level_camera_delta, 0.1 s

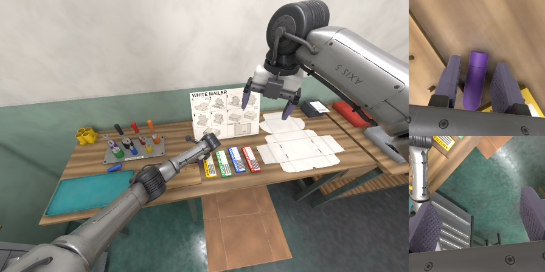R 161 249 313, 0 100 0, 91 0 -42, 94. L -50 714 451, -48 87 9, 52 21 83, 38. Camera 741, 0 76 65, 100 0 0

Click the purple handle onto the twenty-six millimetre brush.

R500500500 L499500500500500500468
